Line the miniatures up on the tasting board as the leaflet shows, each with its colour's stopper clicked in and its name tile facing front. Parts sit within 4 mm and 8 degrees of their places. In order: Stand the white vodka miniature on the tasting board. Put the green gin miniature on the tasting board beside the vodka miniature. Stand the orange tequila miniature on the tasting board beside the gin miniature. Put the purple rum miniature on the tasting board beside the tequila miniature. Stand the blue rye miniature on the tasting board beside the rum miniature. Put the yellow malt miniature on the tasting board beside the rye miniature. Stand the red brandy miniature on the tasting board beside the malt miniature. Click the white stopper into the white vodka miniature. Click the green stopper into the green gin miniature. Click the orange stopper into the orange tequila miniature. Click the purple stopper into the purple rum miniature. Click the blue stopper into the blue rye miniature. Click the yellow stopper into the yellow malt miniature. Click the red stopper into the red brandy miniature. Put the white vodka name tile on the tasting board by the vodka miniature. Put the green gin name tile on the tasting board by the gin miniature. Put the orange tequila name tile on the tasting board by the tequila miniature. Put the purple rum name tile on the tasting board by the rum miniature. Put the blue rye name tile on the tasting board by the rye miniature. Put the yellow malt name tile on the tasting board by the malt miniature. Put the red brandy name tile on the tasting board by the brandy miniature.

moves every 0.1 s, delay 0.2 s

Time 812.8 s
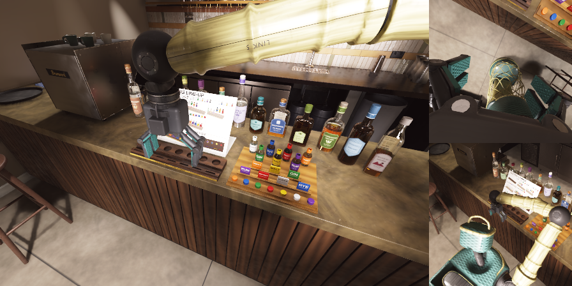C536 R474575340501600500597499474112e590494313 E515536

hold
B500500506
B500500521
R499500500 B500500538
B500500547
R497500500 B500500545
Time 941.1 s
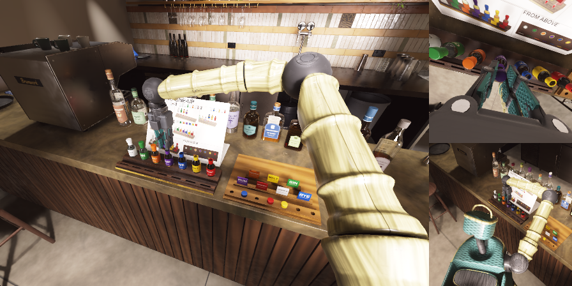C536 R447616410501600499595498468021e558534371 E484536

R500502500
R500503500
R500505500
R500505500
R500506500
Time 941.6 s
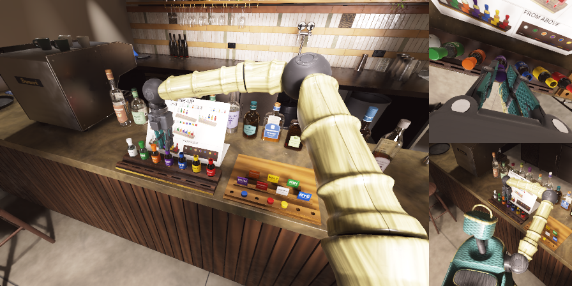C536 R447617410502600499595498468021e558534371 E484536

R500505499
R500506499
R500505500
R500505500
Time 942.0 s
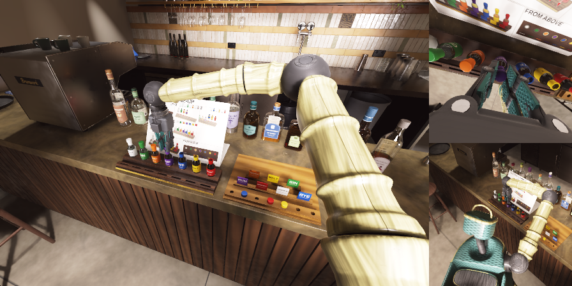C536 R448619410502600499595498468021e558535371 E484536

R499505500
R500506500
R500509500
R500511500
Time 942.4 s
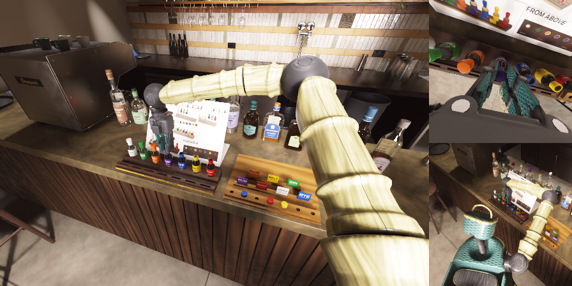C536 R447621410502600500595498468021e558536372 E484536

R500513500
R499500501
hold
hold
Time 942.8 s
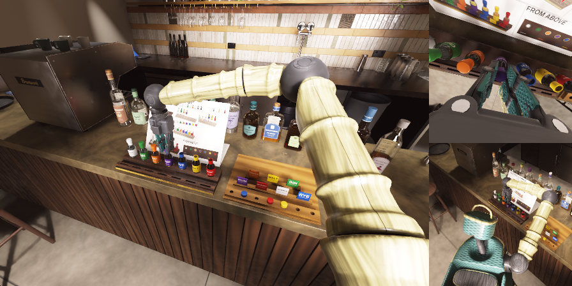C536 R447621410502600500595498468021e557536372 E484536

R500500499
hold
hold
hold
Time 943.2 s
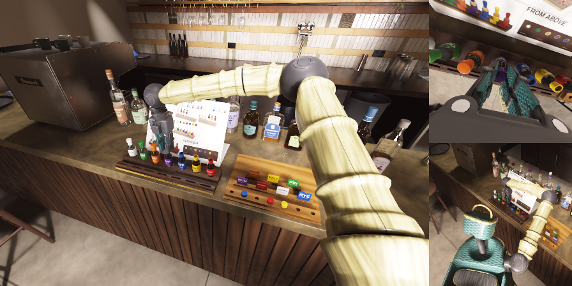C536 R447621410502600500595498468021e558536372 E484536

R500500499
hold
hold
hold
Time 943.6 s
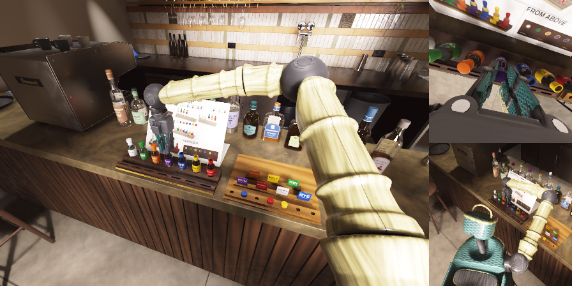C536 R448621410502600500595498468021e558536372 E484536

R500500500500500500515
hold
hold
hold
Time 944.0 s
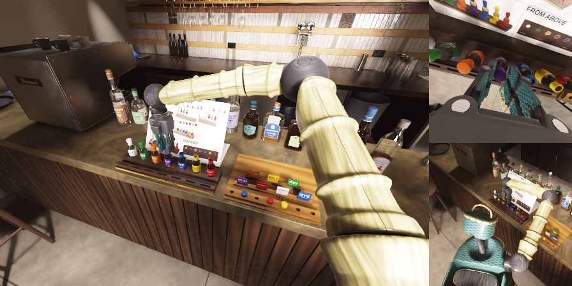C536 R448621410502600500595498468036e558536372 E484536

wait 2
R500490499
R503482498500500500504
R519483489
R537492479
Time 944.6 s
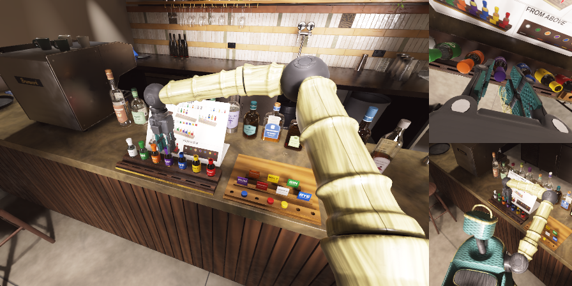C536 R448618410501600500595499468036e559534371 E484536

R549498475
R551502473
R550504472499500500500
R550504472
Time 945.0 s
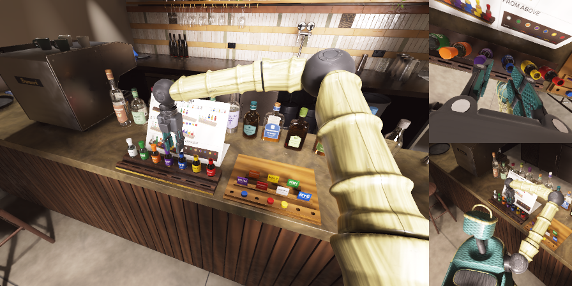C536 R466615400501600500595499468040e578530367 E484536

R552504472
R552504472
R552505472
R551505472
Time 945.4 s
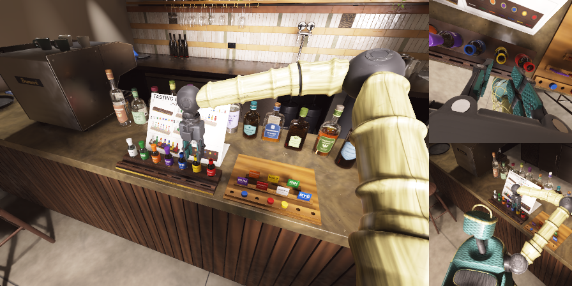C536 R485617390501600500595499468040e601531359 E484536

R551505472
R551504472
R551506472
R549509474
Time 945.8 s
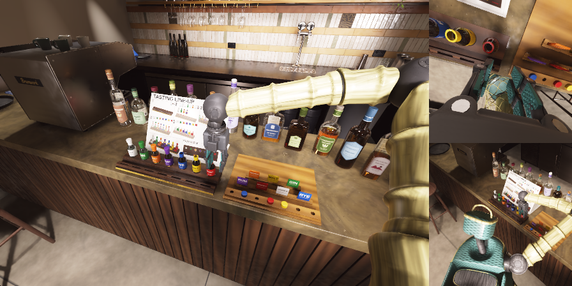C536 R507619378501600500595499468040e624534348 E484536

R540518478
R529526484
R516529491
R506526496e505514501
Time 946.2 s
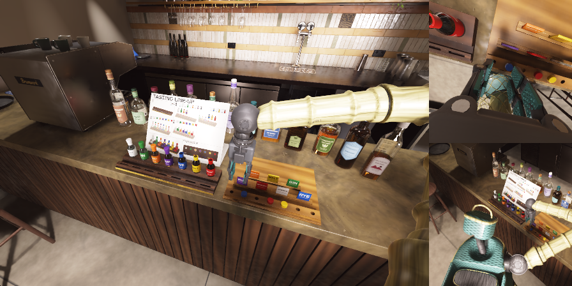C536 R527626368500600499595499468040e640542337 E484536

R501519498
R500512499
R500505500
hold
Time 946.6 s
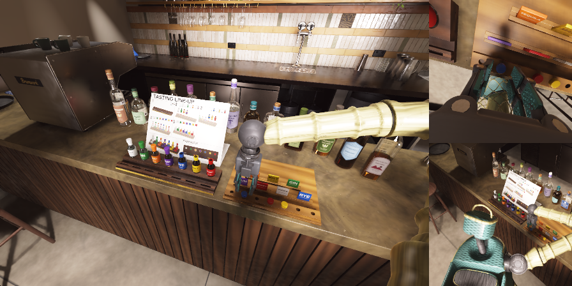C536 R529634366501600499595499468040e641546338 E484536

hold
hold
R500505500
R500510499
R499514499
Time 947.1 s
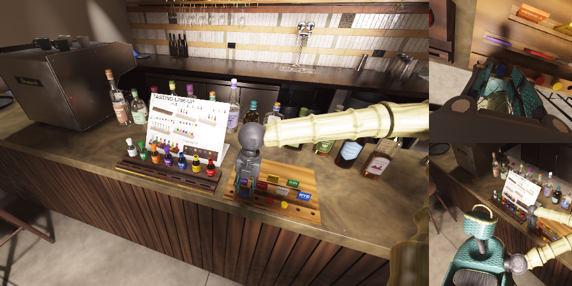C536 R529635366501600499595499468040e641547338 E484536

R499515500
R500512500
R500507500
hold
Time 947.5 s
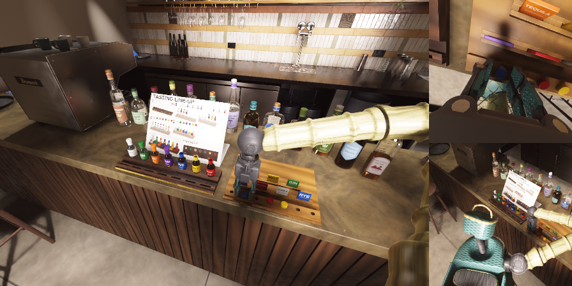C536 R529641366501600499595498468040e640548339 E484536

hold
R499500499500500500472
hold
hold
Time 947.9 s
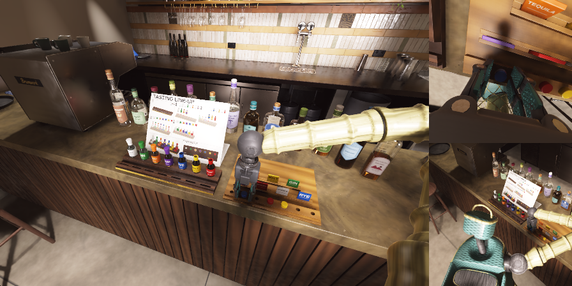C536 R529643366501600499595499468040e640549340 E484536

hold
hold
hold
hold
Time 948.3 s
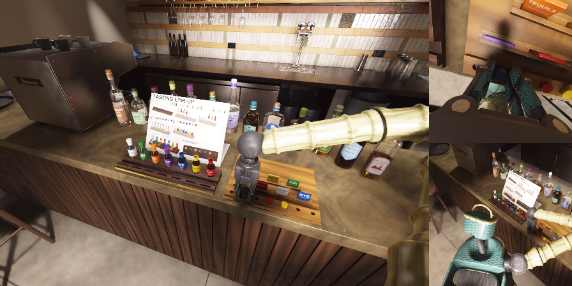C536 R529643366501600499595499468021e640549340 E484536

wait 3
R500490500
R499479501
R493465503
R484457508
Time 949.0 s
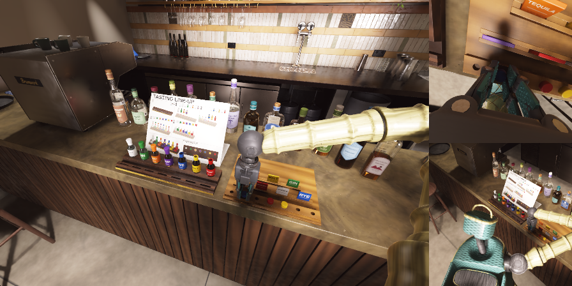C536 R529639366501600499595499468021e641547338 E484536

R471461516e476480515
R460472522e464480524
R454483527500500500500
R452487528
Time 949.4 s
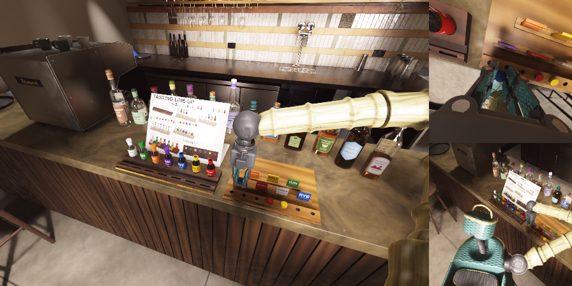C536 R518623373501600499595498468021e631538344 E484536

R451489528
R451490528
R451491528
R451491528
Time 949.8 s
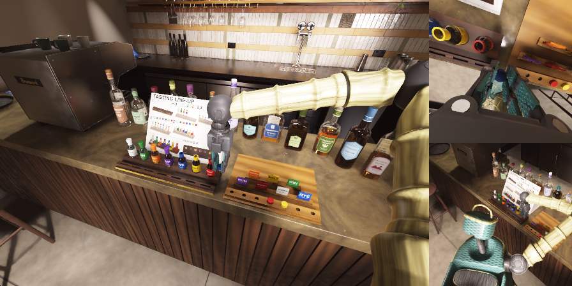C536 R497618385502600499595498468021e610532356 E484536

R452490528
R453490528
R457492525
R463494522
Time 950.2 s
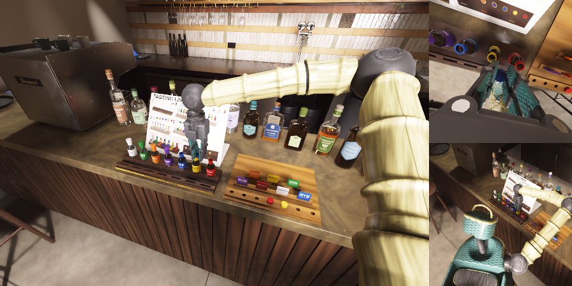C536 R480614395502600499595498468021e589529364 E484536

R473500516
R483506511
R492509506
R498509502
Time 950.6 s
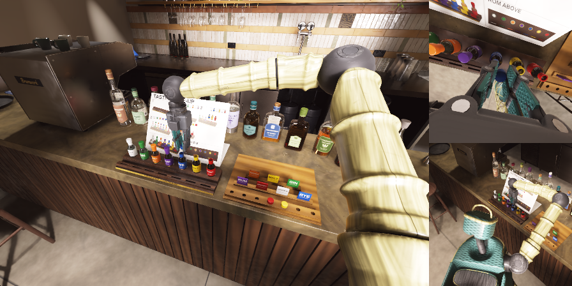C536 R465613404502600499595498468021e576530367 E484536

R500506499
hold
hold
hold
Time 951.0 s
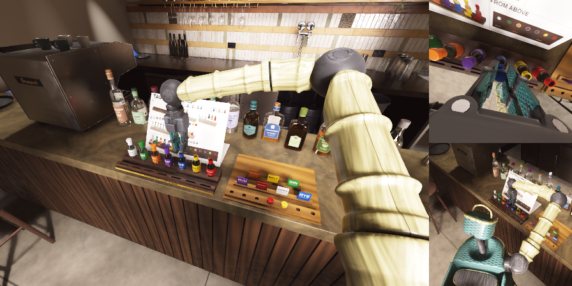C536 R464616405501600499595499468021e575531368 E484536

R500501500
R500503500
R500504500
R500505500
R500505500
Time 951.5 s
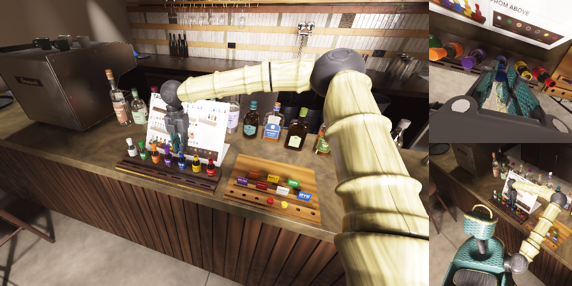C536 R464616405501600499595499468021e575531368 E484536

R500505500
R500505500
R499505500
R499505499
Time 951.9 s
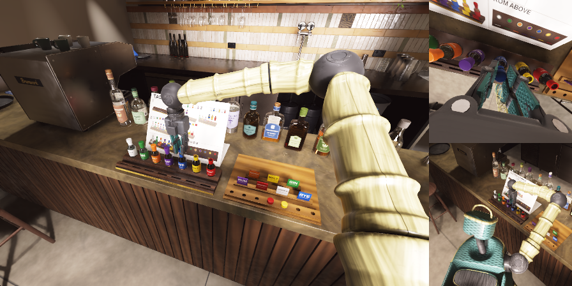C536 R464619405501600499595499468021e575532368 E484536

R500505499
R500506500
R500507500
R500509500
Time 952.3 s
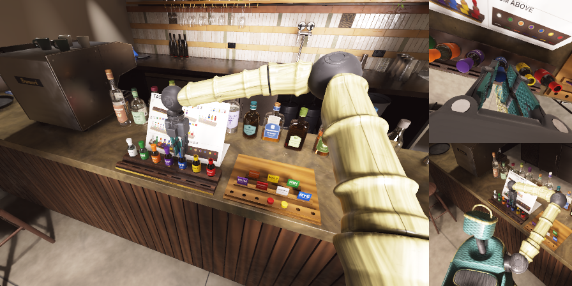C536 R464621405501600500595499468021e575533369 E484536

R500511500
R500513500500500500500
R499500501
R500500501
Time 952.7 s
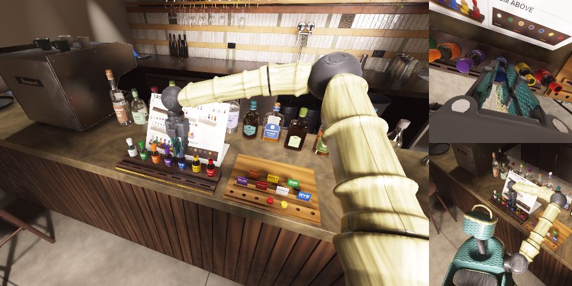C536 R464621405501600500595499468021e574533369 E484536

hold
hold
hold
hold
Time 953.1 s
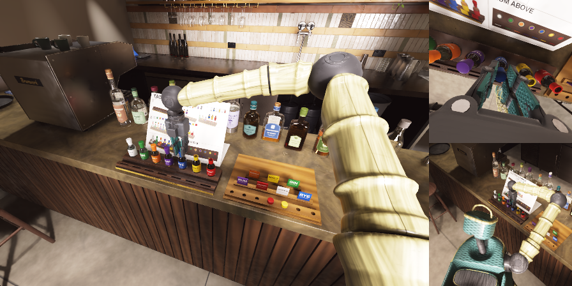C536 R464621405501600500595499468021e575533369 E484536

R500500499
hold
hold
hold
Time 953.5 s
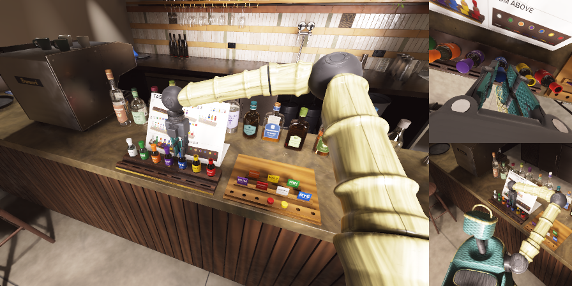C536 R464621405501600500595499468021e575533369 E484536

R500500500500500500515
hold
hold
hold
hold
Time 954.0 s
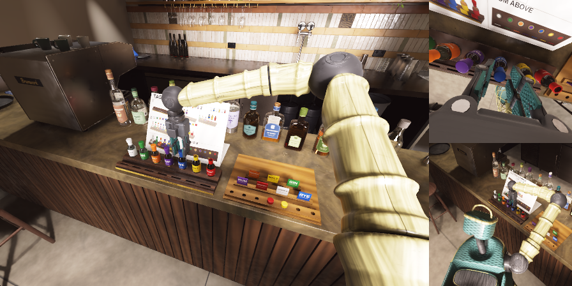C536 R464621405501600500595499468036e575533369 E484536

hold
R499491500
R501482498500500500504
R512474493
R526474486
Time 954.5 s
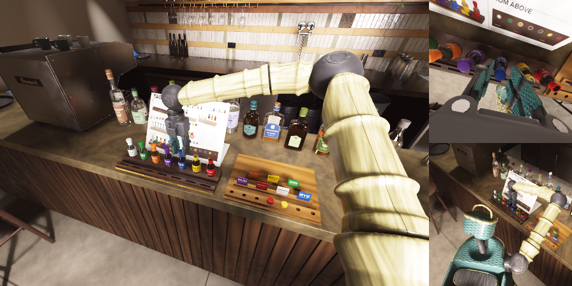C536 R464617404501600500595499468036e576531368 E484536

R539487481
R546503477
R548511476
R548511476
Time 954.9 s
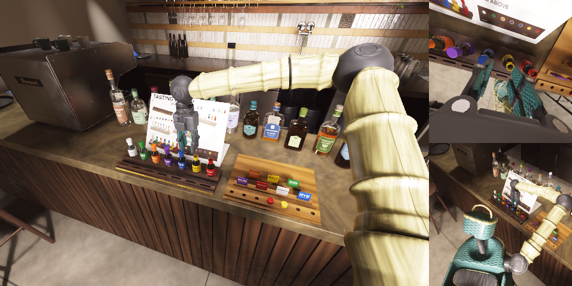C536 R479612397500600500595500468040e591528362 E484536

R549511475499500499500
R549511475
R548511475
R548512475
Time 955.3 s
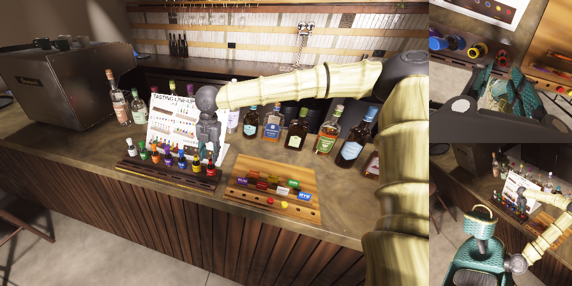C536 R502617385500600500595500468040e612531354 E484536

R548511475
R549511475
R549511475
R549511475
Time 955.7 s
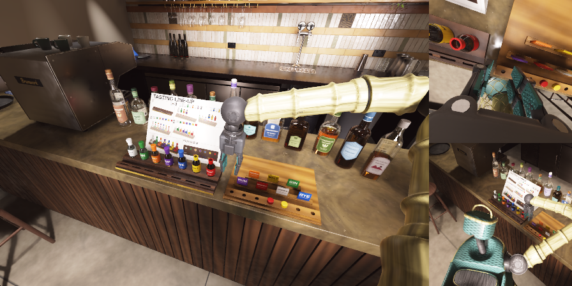C536 R523622375500600500595500468040e633537342 E484536

R549511475
R548511475
R548511476
R547511476
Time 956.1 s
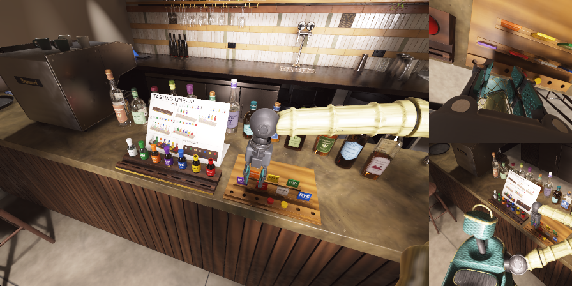C536 R544626364500600500595500468040e653549325 E484536

R542510478
R536509482
R526511487
R517513491
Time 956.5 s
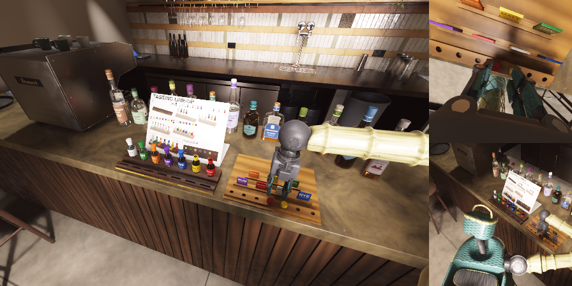C536 R561630356500600500595500468040e668565305 E484536

R508512496
R502509499
hold
hold
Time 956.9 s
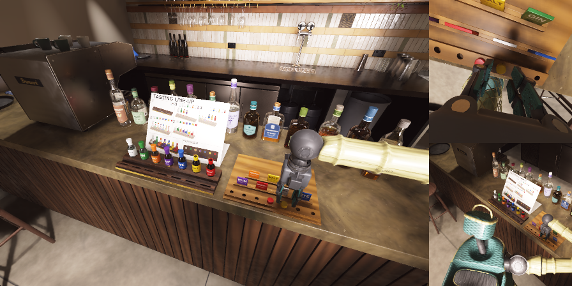C536 R564635354501600499595499468040e671570300 E484536

hold
R500505500
R500511500
R500514500
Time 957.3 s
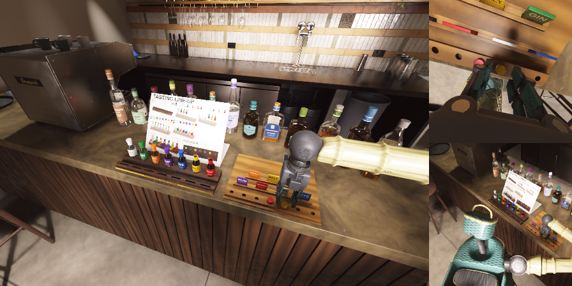C536 R564636354501600499595499468040e671570300 E484536

R500515500
R499511500
R499507500
hold
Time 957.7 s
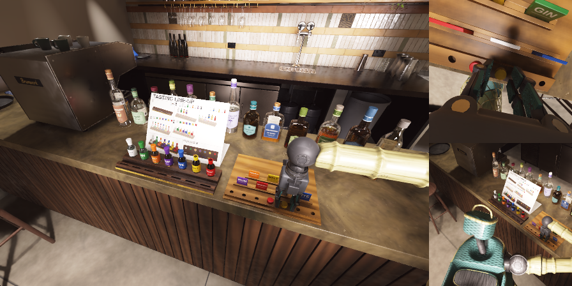C536 R564642355501600499595499468040e671571301 E484536

hold
R500499499500500499472
hold
R499500500500500500500
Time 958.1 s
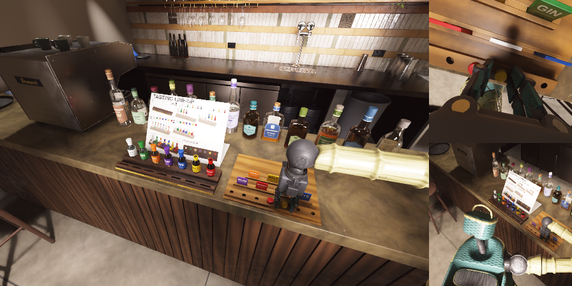C536 R564642354501600499595498468040e671571301 E484536

hold
hold
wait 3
R499492500
R498482500
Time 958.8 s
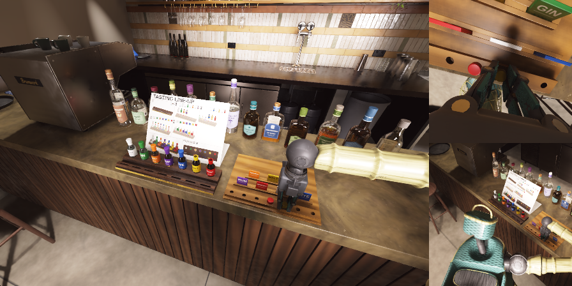C536 R564642355501600499595498468021e671571301 E484536

R491469504
R481462509
R468468517e479467536
R458480522e468461547
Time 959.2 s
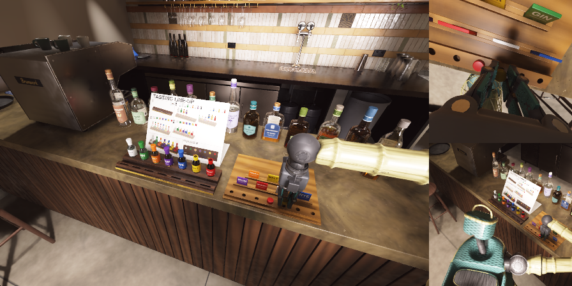C536 R560631356501600500595499468021e668565305 E484536

R453488525
R452489525
R452489524
R452489524
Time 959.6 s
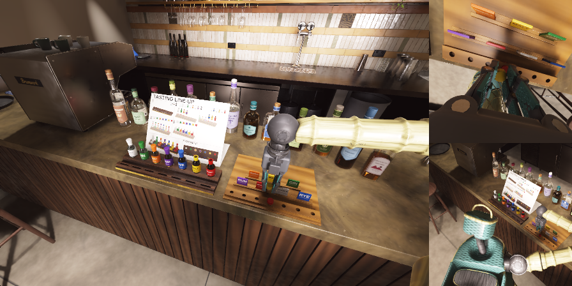C536 R542624366502600499595497468021e653548325 E484536

R452490525
R452491526
R453490525e456484531
R453489525e456487528
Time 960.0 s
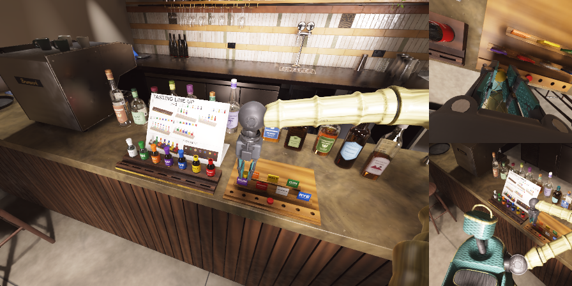C536 R522620377502600499595497468021e633536342 E484536

R453490525e455488526
R453490525
R453491525
R455490524501500501500
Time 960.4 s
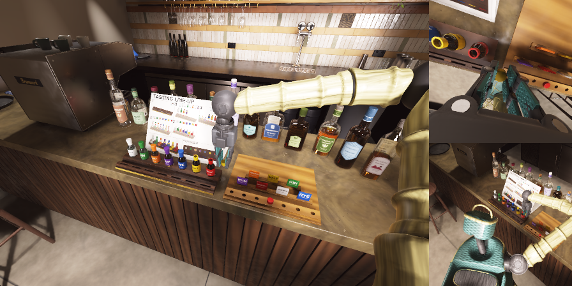C536 R504616386502600499595498468021e613531354 E484536

R460492522
R466494519
R475500514
R485507509
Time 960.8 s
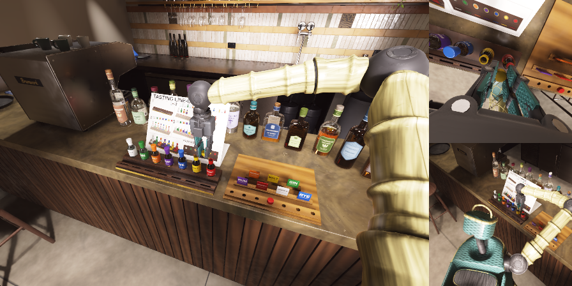C536 R486612396502600499595498468021e595528361 E484536

R494509504
R499507502
R500504500
hold
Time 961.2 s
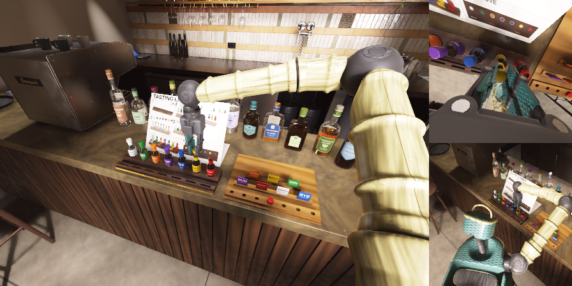C536 R480615399501600500595499468021e591529363 E484536

hold
hold
R500501500
R500502501
R500504501
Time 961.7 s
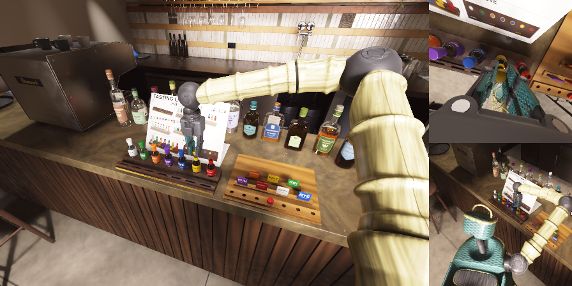C536 R480616399501600500595499468021e591529363 E484536

R500505500
R500506499
R500505499
R499505500
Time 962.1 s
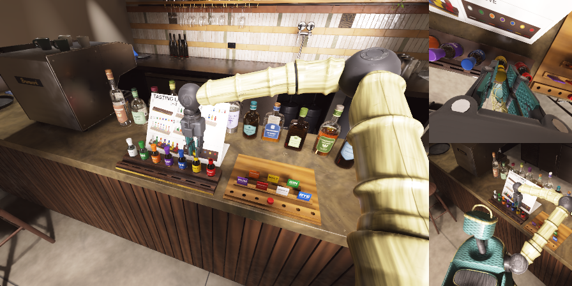C536 R480618399501600500595499468021e591530363 E484536

R499505500
R499506500
R500505500
R500505500
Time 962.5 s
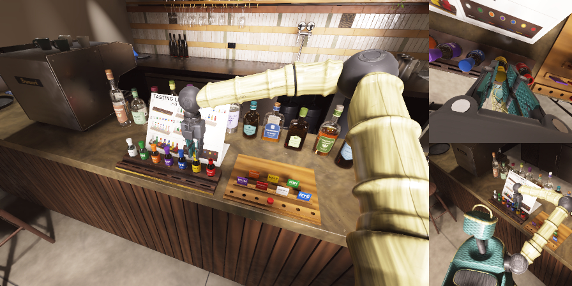C536 R480620399501600500595499468021e590531364 E484536

R500507500
R500510500
R500512500
R499501501500500500500
